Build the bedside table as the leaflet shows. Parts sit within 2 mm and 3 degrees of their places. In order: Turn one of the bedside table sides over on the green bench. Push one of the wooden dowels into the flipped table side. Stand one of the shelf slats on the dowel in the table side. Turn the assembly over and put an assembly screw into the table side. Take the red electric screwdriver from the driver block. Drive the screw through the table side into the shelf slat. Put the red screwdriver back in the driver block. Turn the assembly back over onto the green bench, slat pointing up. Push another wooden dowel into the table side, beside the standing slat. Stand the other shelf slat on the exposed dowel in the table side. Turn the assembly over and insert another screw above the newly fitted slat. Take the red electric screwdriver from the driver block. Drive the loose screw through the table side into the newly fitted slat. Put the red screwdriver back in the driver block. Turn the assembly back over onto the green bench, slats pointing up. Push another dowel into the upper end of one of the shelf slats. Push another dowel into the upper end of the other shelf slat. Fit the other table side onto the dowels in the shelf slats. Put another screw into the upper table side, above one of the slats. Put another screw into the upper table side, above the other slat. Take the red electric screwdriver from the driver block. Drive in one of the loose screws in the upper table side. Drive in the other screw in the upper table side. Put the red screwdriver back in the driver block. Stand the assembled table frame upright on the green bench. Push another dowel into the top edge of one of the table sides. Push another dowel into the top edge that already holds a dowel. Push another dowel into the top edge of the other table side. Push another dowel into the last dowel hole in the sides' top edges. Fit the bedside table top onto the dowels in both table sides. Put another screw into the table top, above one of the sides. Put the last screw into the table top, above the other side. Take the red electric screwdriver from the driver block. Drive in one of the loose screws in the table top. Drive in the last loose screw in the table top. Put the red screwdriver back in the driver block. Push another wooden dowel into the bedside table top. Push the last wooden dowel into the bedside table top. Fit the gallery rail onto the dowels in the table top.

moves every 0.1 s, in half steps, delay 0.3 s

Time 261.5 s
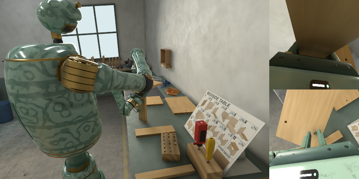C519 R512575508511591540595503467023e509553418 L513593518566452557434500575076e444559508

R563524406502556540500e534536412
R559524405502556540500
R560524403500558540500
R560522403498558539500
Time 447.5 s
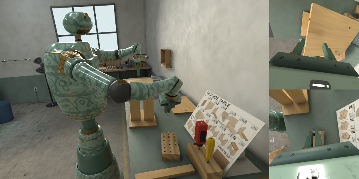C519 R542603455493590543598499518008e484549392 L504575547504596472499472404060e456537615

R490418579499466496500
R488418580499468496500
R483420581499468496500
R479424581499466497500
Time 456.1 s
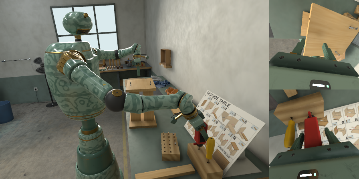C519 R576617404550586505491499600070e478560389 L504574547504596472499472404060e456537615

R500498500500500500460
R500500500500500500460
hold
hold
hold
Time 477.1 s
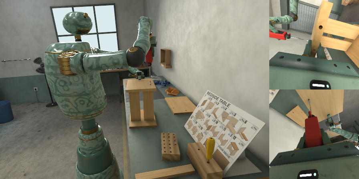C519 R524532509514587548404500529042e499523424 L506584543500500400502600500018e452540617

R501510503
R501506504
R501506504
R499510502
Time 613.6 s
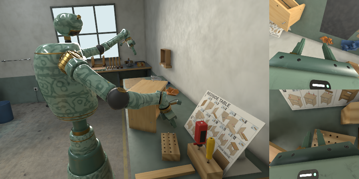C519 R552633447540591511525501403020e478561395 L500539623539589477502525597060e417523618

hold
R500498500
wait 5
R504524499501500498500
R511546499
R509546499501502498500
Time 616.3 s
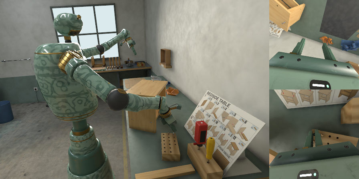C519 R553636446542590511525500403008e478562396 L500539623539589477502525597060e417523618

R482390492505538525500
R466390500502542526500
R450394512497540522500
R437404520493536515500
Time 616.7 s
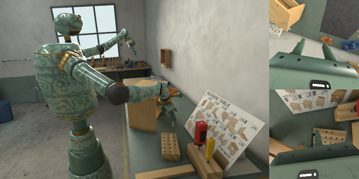C519 R551616445536593508513504401008e479554392 L500539623539589477502525597060e417523618

R427410525491530510500
R421416530487528507500
R420420536488526505500
R419424544490526499500
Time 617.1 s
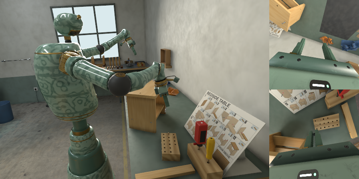C519 R540594448525597498484502401008e482544391 L500539623539589477502525597060e417523618

R421430551491526495500
R424440562492526491500
R427454573495528490500
R429472585496530486500
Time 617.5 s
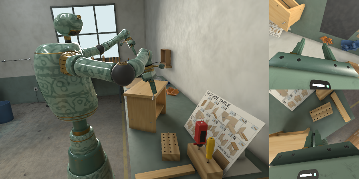C519 R523577456523596486465495406008e486535395 L500539623539589477502525597060e417523618

R435488589497530482500
R444498579499526483500
R456504560500520487500
R476504530500512494500
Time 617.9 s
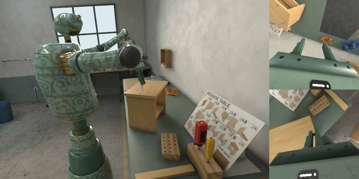C519 R506569475530592476444497418008e495517416 L500539623539589477502525597060e417523618

hold
R498500499
hold
hold
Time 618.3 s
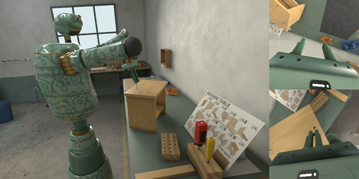C519 R500570483533590472435500424008e497512428 L500539623539589477502525597060e417523618

hold
hold
hold
hold
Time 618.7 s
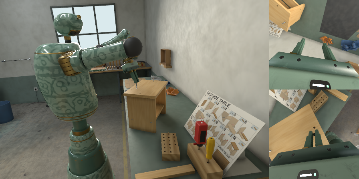C519 R500570483533590472436500423008e497512428 L500539623539589477502525597060e417523618

R509504492
R517510486502500501500
R521514481
R521518479
R515518486
R506518495
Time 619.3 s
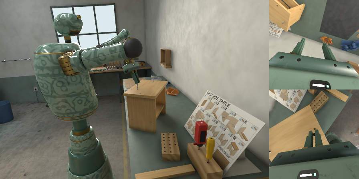C519 R502571482532591473436500423008e497515425 L500539623539589477502525597060e417523618

R500518500
R500522500
R498522499
R498518499
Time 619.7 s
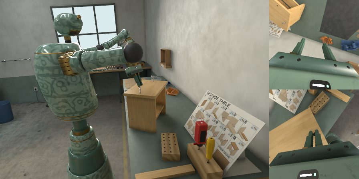C519 R505575479532591473436500424008e497518423 L500539623539589477502525597060e417523618

R498514499
R500510500
R500506500
hold
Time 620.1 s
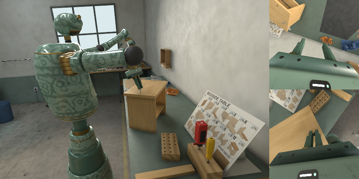C519 R505580479532591473436500424008e497522423 L500539623539589477502525597060e417523618

hold
R500502500
R500500500502500501514
hold
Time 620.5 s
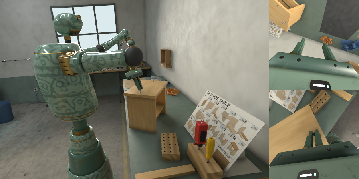C519 R505581479533591473436500423008e497522423 L500539623540589477502525597060e417523618

hold
R498498499
R498494499
R498476499
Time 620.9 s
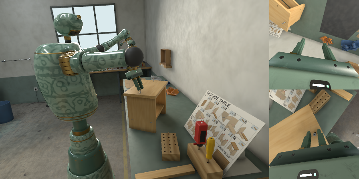C519 R505581479532591474436501424022e497522423 L500539623539589477502525597060e417523618

R504460493502506501500
R524474470513528498500e490490459
R546498445524552497540e483520426
R558516428528564496540
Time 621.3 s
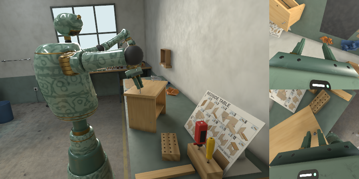C519 R506576479532591474434501425022e497519422 L500539623539589477502525597060e417523618

R562524423529568494540
R559526424530570492517
R559524426530568491500
R561526425530568491500
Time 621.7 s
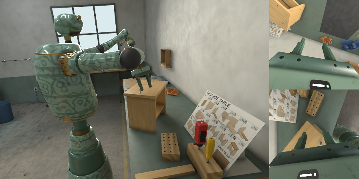C519 R516578467525595479411513456062e494522409 L500539623539589477502525597060e417523618

R562526423531568489500
R561524420529568488500
R561524420529568488500
R561524420529566486500
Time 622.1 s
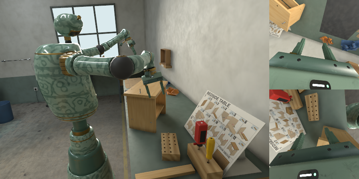C519 R529583451522597489403523510070e486528393 L500539623540589477502525597060e417523618

R561524419530566484500
R560524416533566483500
R560522414533566481500
R561522412533566481500
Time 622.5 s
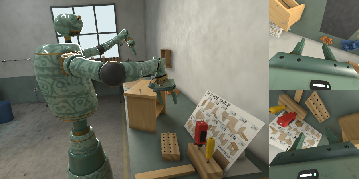C519 R543589433528596498424523561070e478531383 L500539623540589477502525597060e417523618

R560522416531564480500
R552522428527554481500
R540518445521540486500
R522510471513522492500
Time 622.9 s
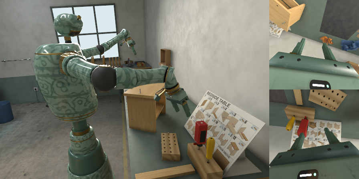C519 R558595411543590504472508596070e471534377 L500539623540589477502525597060e417523618

R506502494
hold
hold
hold
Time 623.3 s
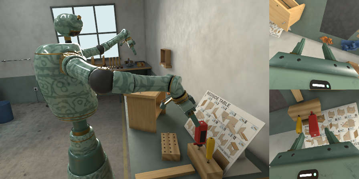C519 R563597403549587505492499600070e470535376 L500539623539589477502525597060e417523618

hold
R499500502
R499500504
hold
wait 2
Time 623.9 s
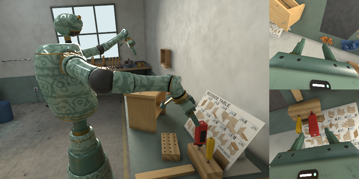C519 R563597404550587505491499600070e470535376 L500539623539589477502525597060e417523618

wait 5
R511516499e512500510
R525534500501500498500
R535550501
R539562502
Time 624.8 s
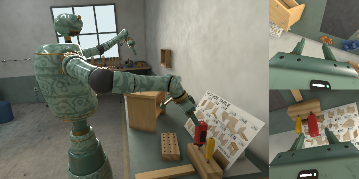C519 R564599404549587505491499600070e471535377 L500539623540589477502525597060e417523618

R537560503
R530552503
R520538502
R513524500499502497500
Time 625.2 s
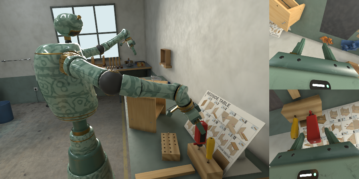C519 R572611404550587505491499600070e478541385 L500539623539589477502525597060e417523618

R506512500
hold
hold
R498500499500500500460
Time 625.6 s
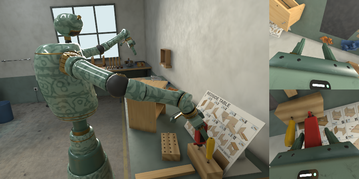C519 R576617405551586505492499600070e481545390 L500539623539589477502525597060e417523618

R498500499500500500460
R498498499500500500460
R498498499500500500490
R500498500500500500490
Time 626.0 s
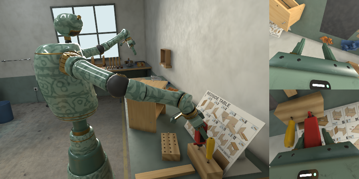C519 R576617405551586505492500600041e481545390 L500539623539589477502525597060e417523618

R500498500500500500490
hold
hold
hold
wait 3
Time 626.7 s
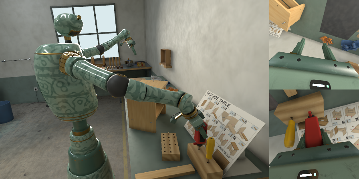C519 R576617405551586505492499600042e481545390 L500539623539589477502525597060e417523618

R499498497
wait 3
R501478498 L500518475486502498500
R500458500 L502540446472504495490
R500438500 L501558423461504496500
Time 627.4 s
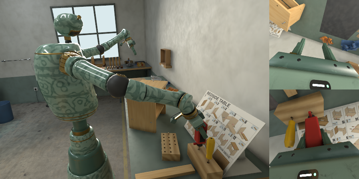C519 R576617405551586505492499600042e481545390 L500539623539589477502525597060e417523618

R498428499 L498566405453504496500
R497416501500498500500 L497568394449504497500
R499414510500496500500 L495566394449504497500
R496422545501488503500 L493564395448502498500
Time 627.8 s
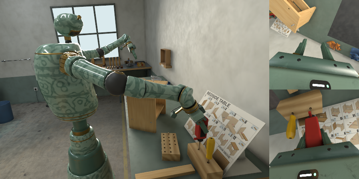C519 R576606405551586505492499600042e480540387 L501550607541578453506549587050e413534620

R493436584501478504500e513474512 L490564396448500498500
R490444606499472504500 L490564396448498500500
R489448610499470504500 L488562398449496501500
R486450611501470503500 L484560397451494502500
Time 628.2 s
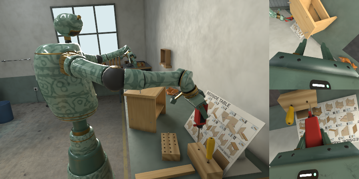C519 R575590414548587509483499599042e480535386 L500565584541555427508577563050e407551619

R485450608501470503500 L484556398451492502500
R483448608499472502500 L484556398451490503500
R482448610498472499500 L484554403455488505500
R481448607498472499500e526478544 L488546419461488505500
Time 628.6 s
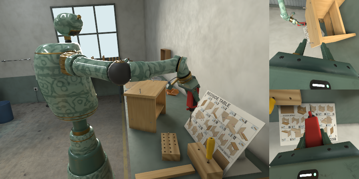C519 R573579437543588519461499592042e485532392 L498578562544526414505595531050e402569612

R478448604498472499500e526472546 L490534438470490503500
R476448604498472499500 L494518465485494502500
R475448605499472497500
R473446605499474497500
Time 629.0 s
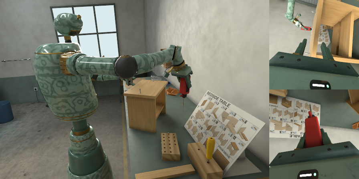C519 R569569461539589526443501582042e491527402 L496588544550502414500600502050e396585600

R472448602499476497500 L497500501
R470446602499476497500
R468448601499476496500
R465448600499476496500
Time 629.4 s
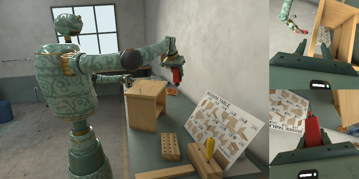C519 R563558483534588532428503569042e495523414 L495589543551500414500600500050e395586599

R463450599499476496500
R458454600499478496500
R456460601501480498500
R449466603504480501500
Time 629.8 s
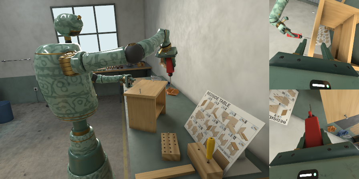C519 R556547506530588537416506555042e498517429 L495589543551500414500600500050e395586599

R445472602505480504500e492482573
R443474602505480504500e487478576
R442476597505482504500
R450484581505486504500
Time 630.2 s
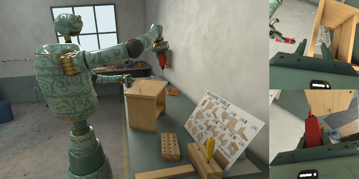C519 R547541525525588541410505543042e498514442 L495589543551500414500600500050e395586599

R459486563503490503500
R477492533502494501500
R491494510
R499496497
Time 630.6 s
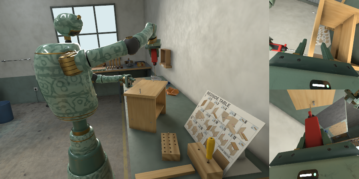C519 R535537547516587547405500531042e493511460 L495589543551500414500600500050e395586599

hold
hold
hold
hold
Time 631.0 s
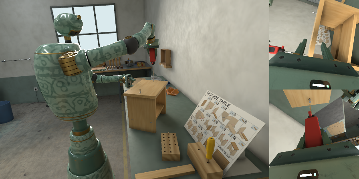C519 R534537548516587547405501530042e493511461 L495589543551500414500600500050e395586599

hold
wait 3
L507500485501502498500
L514500469
L518500462503500499500
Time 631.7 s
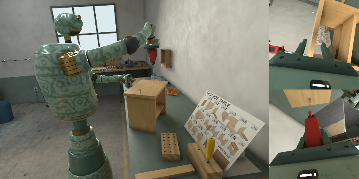C519 R534537548516587547405501530042e493511461 L495589543551500414500600500050e395586599

L521498460
L520498462e528500486
L520500464e526500485
L516500469e521502486
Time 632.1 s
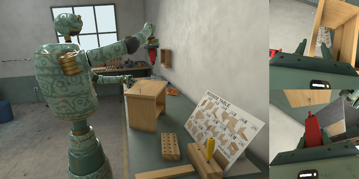C519 R534537548516587547405501530042e493511461 L499589535550501414501600501050e400587596

L512498474
L506498487
hold
hold
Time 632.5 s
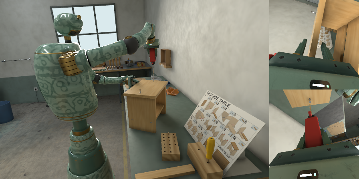C519 R534537548516587547405501530042e493511461 L503590529550501414501600501050e405587593

L498498499500500500460
L498498499500500500460
L498498499501500498460
L498500499501500498482
hold
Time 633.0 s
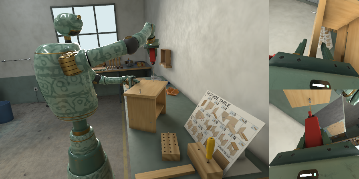C519 R534537548516587547405501530042e493511461 L504589528550501414501600501032e405587592

L498500499500500500500
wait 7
R495508496
R491520495
R493518496
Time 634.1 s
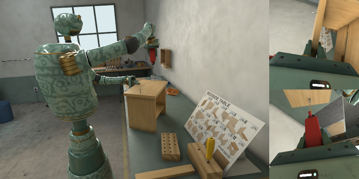C519 R534537548516587547405501530042e493511461 L504589528550500414501600501018e405587592

R498510499
R501506503
R501506504
R499508502
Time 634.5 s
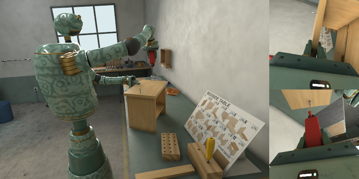C519 R533540547516587547405501530042e494513459 L504589528550500414501600501018e405587592

R498512499
R498508499
R500510500499500502500
hold
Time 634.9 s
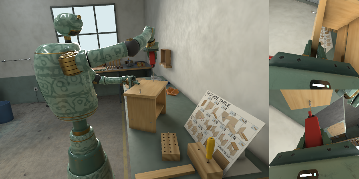C519 R534542548516587548405501530042e494514460 L504589528550500414501600501018e405587592

hold
R500510500
R500512500
hold
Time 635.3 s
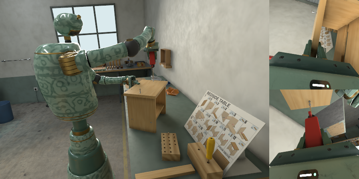C519 R534542548515587548404501530042e494514460 L504589528550500414501600501018e405587592

hold
hold
hold
R499510502
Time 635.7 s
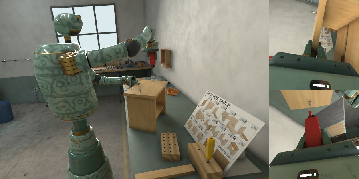C519 R534543548516587548404501529042e494514459 L504589528550500414501600501018e405587592

hold
R497510501
R498512499
R500512500
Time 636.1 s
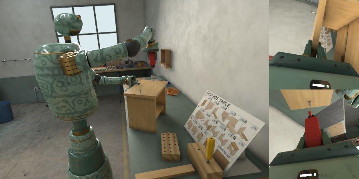C519 R534543548515587547404501529042e494515460 L504589528550500414501600501018e405587592

R499512502
R499514502
hold
R500514500
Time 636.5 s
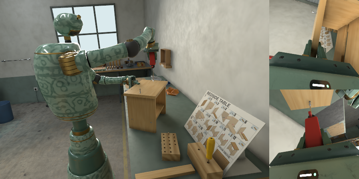C519 R534543548515587548404501529042e494515459 L504589528550500414501600501018e405587592

R499514502
R499516502
hold
R499516502
